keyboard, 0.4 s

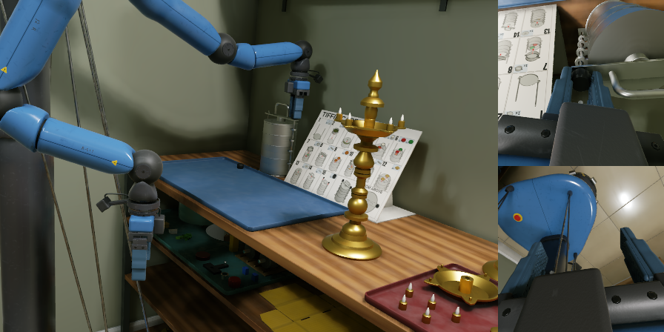R -199 493 1011, 0 100 0, 11 0 -99, 94. L 187 228 1761, 1 100 0, -33 0 95, 24. Base. Camera 1308, 2 24 97, 100 -8 0

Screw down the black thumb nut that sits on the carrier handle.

L> e27 x5
